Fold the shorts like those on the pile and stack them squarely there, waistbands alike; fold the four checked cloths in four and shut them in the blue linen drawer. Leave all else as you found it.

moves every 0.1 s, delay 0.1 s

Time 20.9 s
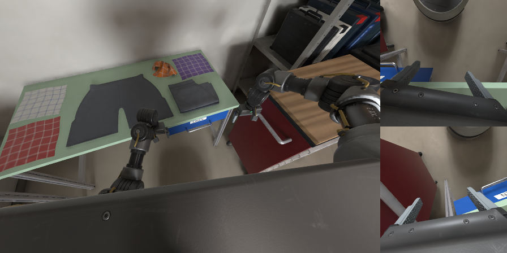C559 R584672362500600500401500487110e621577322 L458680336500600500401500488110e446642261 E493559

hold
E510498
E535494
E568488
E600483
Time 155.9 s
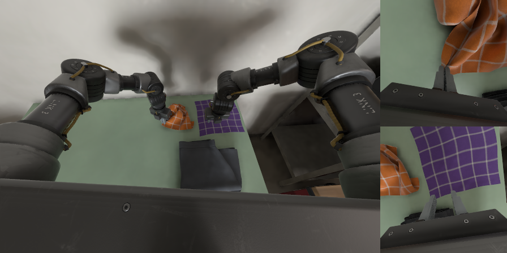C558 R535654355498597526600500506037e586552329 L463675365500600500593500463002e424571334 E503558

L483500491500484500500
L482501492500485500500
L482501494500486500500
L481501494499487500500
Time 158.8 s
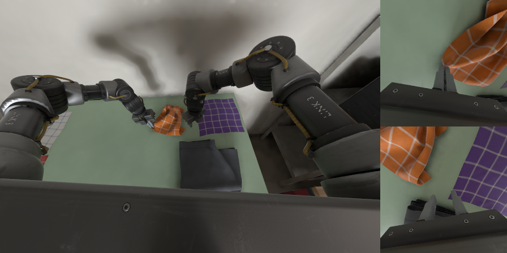C558 R506662355499600508574496567037e552558329 L446676360521598501597479507002e394575322 E503558

R472518501495484499500e466528489 L500500500501500494500
R476519500495485499500e464526488 L500500499500500494500
R480517500496486499500e469524486 L500499500500500494500
R485519499498489499500e475525485 L500500500500500496500
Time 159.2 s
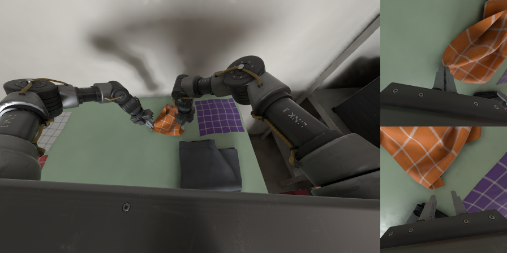C558 R496668355499600501558500581037e539568324 L446676360529596502595471507002e390576320 E503558

R489520499500492500500e479524488 L501500500501500497500
R493520499501495500500e485523488 L501499500500500497500
R496518499501496500500e488521489
R497511499e492514493
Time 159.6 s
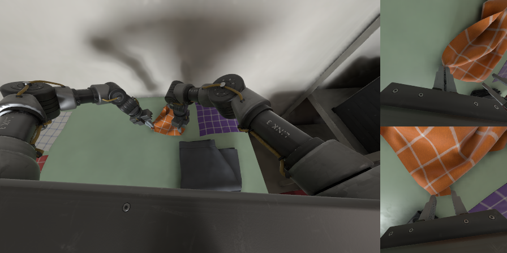C558 R492675355500600500550501587037e533575320 L446676360533594502594467506002e389577319 E503558

hold
hold
hold
hold
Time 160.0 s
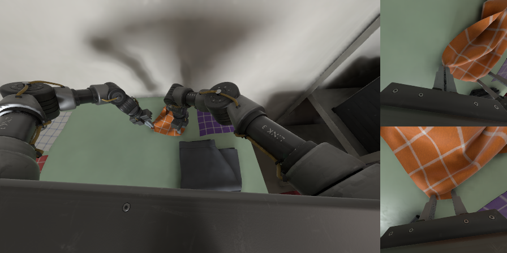C558 R491678355500600500548500588037e531579318 L446676360534594502594466506002e389577319 E503558

R501501500500500500495
R501502500
R501503500
R501502500
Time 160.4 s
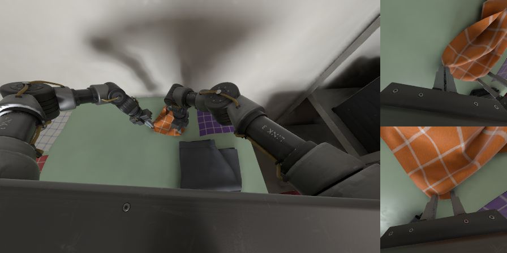C558 R491679355500600500548500588032e531579318 L446676360534594502594466506002e389577319 E503558

R502502500
R502502500
R501503500
R501503501
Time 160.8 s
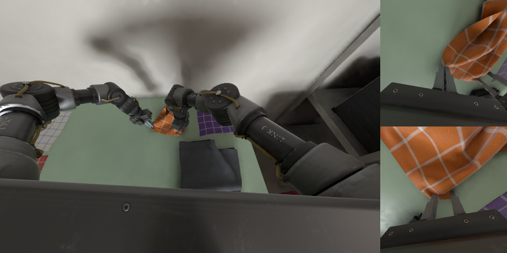C558 R492679355500600500548500588032e531579318 L446676360534594502594466506002e389577319 E503558

R500503500
R500503500
R500503499
hold
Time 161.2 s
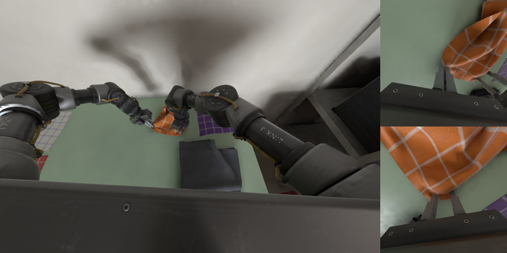C558 R492681355500600500548500588032e530581317 L446676360534594502594466506002e389577319 E503558

R501502500
R501502500
hold
R501502499
hold
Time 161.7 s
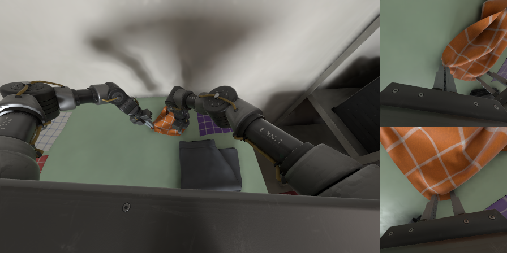C558 R492681355500600500548500588032e530581317 L446676360534594502594466506002e389577319 E503558

hold
Re498510495
R501502500500500500495
R502502499
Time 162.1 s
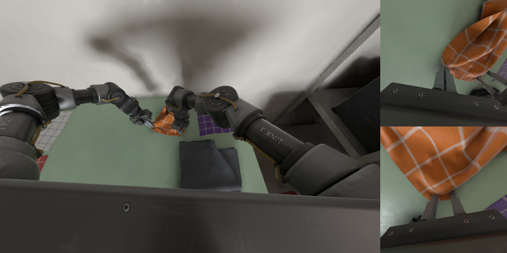C558 R492681355499600500548500588032e530583316 L446676360534594502594466506002e389577319 E503558

hold
hold
R501503500500500499496
hold
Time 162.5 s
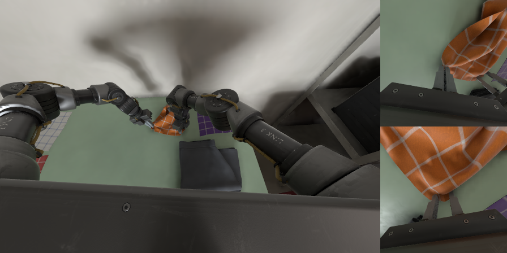C558 R492681355499600500548500588023e530583316 L446676360534594502594466506002e389577319 E503558

R501502500500500500496
R501502500500500500500
R502503500500500500496
hold
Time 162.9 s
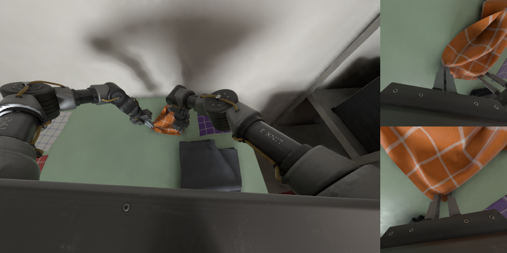C558 R492681355499600500548500588019e530583316 L446676360534594502594466506002e389577319 E503558

R502502500500500499492
hold
R501503500
R501503500500500500500
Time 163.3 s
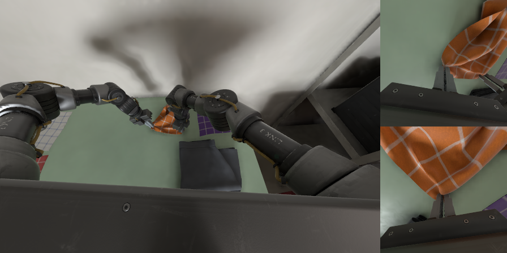C558 R492681355500600500548500588006e530583316 L446676360534594502594466506002e389577319 E503558

hold
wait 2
R501502500
hold
hold
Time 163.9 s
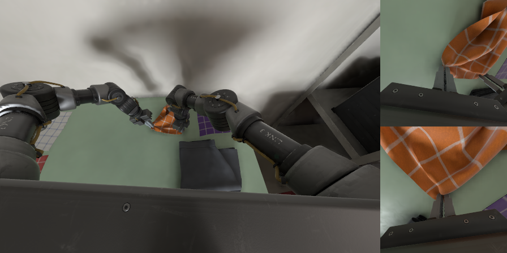C558 R492681355500600500548500588006e530583316 L446676360534594502594466506002e389577319 E503558

R501503500
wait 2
R501502500
hold
R501503500
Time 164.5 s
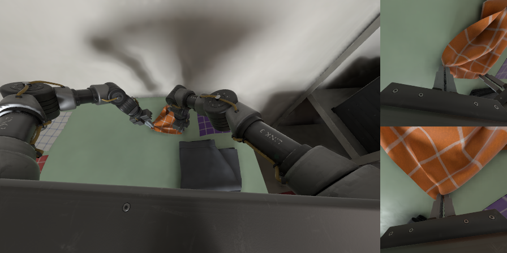C558 R492681355500600500548500588006e530583316 L446676360534594502594466506002e389577319 E503558

hold
hold
hold
hold
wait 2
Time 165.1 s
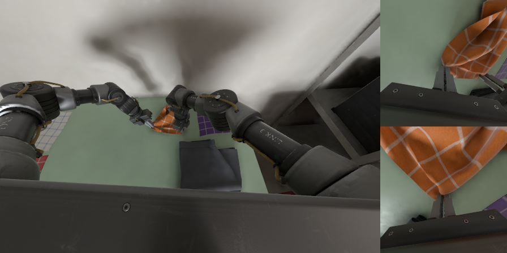C558 R492681355500600500548500588006e530583316 L446676360534594502594466506002e389577319 E503558

R501502500
hold
hold
R501503499
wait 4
R501502500
hold
hold
R500503499
hold
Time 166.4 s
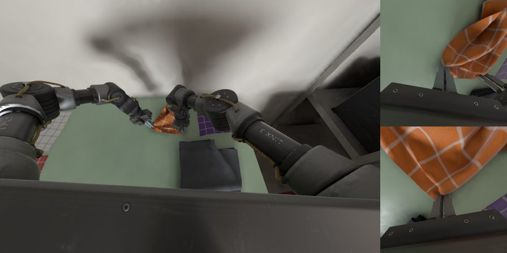C558 R492681355500600500548500588006e530583316 L446676360534594502594466506002e389577319 E503558

hold
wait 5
R501502499
hold
hold
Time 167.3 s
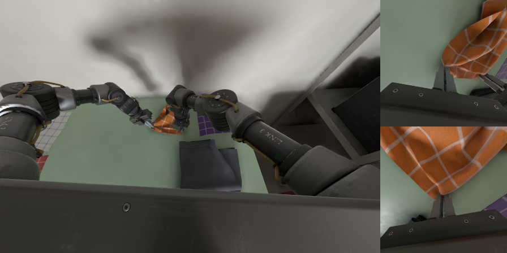C558 R492681355500600500548500588006e530583316 L446676360534594502594466506002e389577319 E503558

R500503500
hold
hold
hold
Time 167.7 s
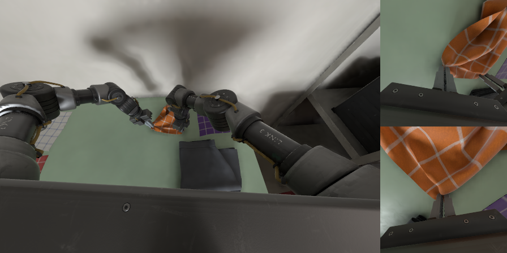C558 R492681355500600500548500588006e529584316 L446676360534594502594466506002e389577319 E503558

hold
hold
R501502499
hold
hold
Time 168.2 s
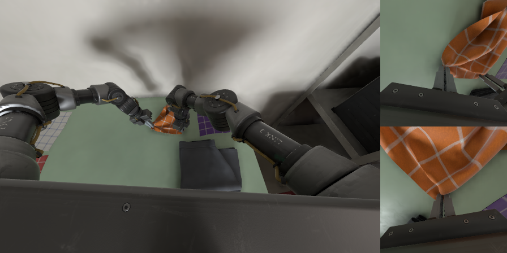C558 R493681355500600500548500588006e530583316 L446676360534594502594466506002e389577319 E503558

R500503499
hold
hold
R501503500
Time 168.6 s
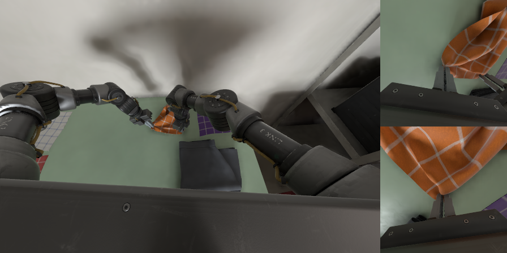C558 R492681355500600500548500588006e530583316 L446676360534594502594466506002e389577319 E503558

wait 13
R500500500
hold
R500501500500500500495
hold
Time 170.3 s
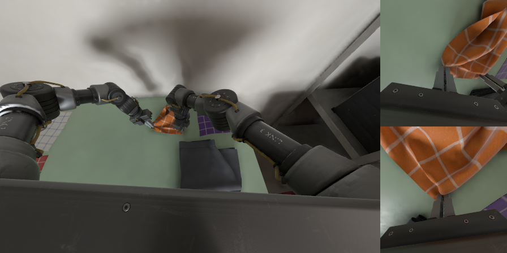C558 R492681355500600500548500588005e530583316 L446676360534594502594466506002e389577319 E503558

hold
R500500500
hold
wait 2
R500500500500500500510
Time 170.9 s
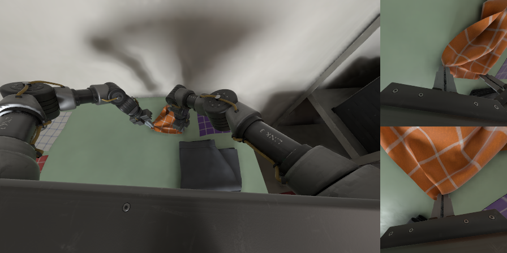C558 R492681355500600500548500588003e530583316 L446676360534594502594466506002e389577319 E503558

hold
hold
hold
hold
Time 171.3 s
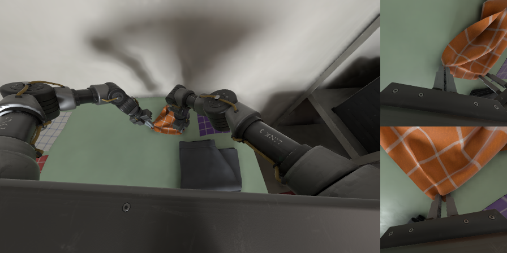C558 R492681355500600500548500588013e529583316 L446676360534594502594466506002e389577319 E503558

hold
R501500500500500500494
R500500500500500500494
R500500500500500500494
R500500499500500500495
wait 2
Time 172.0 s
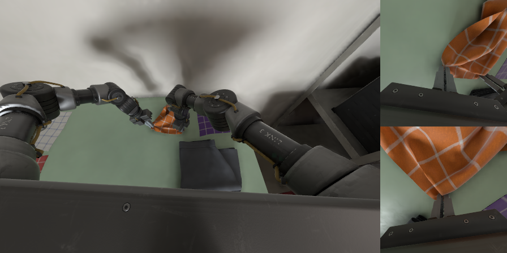C558 R492681355500600500548500588004e529583316 L446676360534594502594466506002e389577319 E503558

hold
hold
R500500500
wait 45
R501498500500504501500 L501497500
R502496500500507501500 L501493499
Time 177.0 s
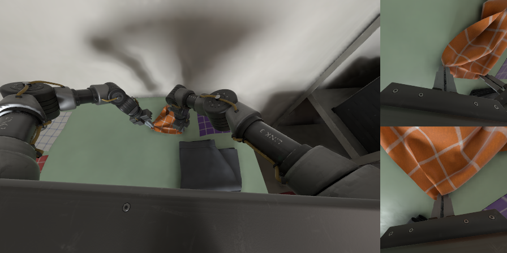C558 R492681355500600500548500588003e530583316 L446676360534594502594466506002e389577319 E503558

R503493502500510502500 L501490499501499501500
R504491502500511502500 L501490500
R504489502500512502500 L501489499500500501500
R503488502500512502500 L501489500500500502500
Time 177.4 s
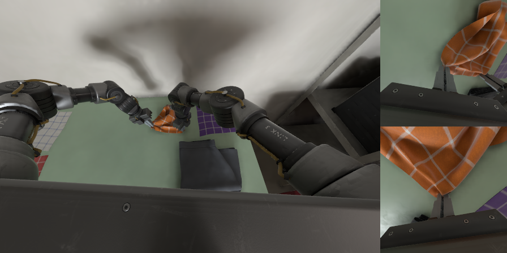C558 R493679356498600500558502581003e535582319 L447673359533594503594467507002e388575319 E503558

R502488502499513503500 L502489500500501502500
R502487501499514503500 L502489500
R503487501499515503500 L502489500500502501500
R503486502499515503500 L501488500501502502500
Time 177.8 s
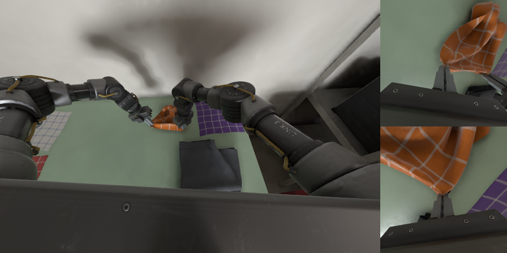C558 R494674356494600500572504570003e542580322 L447669359531595503595469506002e388572319 E503558

R503486502499516503500 L501489501501502502500
R503486502499517503500 L501489501501502502500
R502487501499517503500 L502490501501503502500
R503486502499517504500 L502489502501503503500
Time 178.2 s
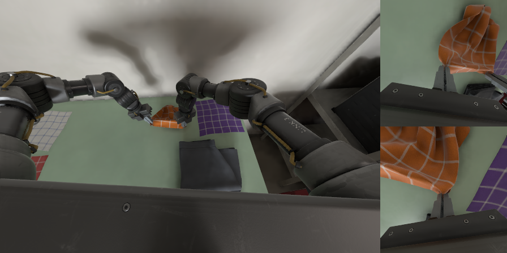C558 R495669357490600501585508553003e549579324 L448664360529596503596471503002e388569320 E503558

R502485501499518504500 L502489502501503503500
R503485501499519504500 L502489502501503503500
R503484501499519504500 L502488502501503502500
R503483502499519504500 L502486503501503502500
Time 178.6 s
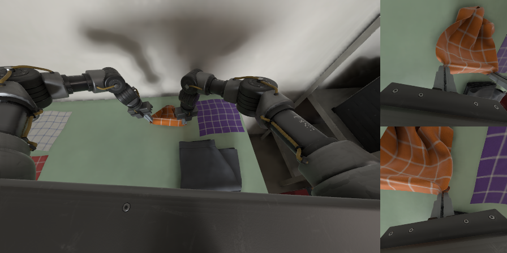C558 R496663358485599503594513530003e556578326 L448660360525597503597475499002e389566322 E503558

R503482502499519503500e516494503 L502486502501503502500
R504481502499519503500e515489504 L503484503501503503500
R504478501499516503500e515484505 L503482503501503502500
R505476501500513503500e515479506 L504479503502503502500
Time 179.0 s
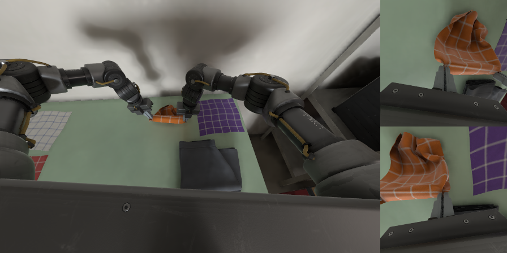C558 R497656358481598506598518505003e562576327 L449655362523597504597477494002e391562323 E503558

R506474499501509501500e514478505 L506476503502503501500
R507471498502507500500e513473505 L507472503503503500500
R507468497502505500500e512467505 L508469504502504499500
R508467497502504500500e510464505 L508466504502504500500
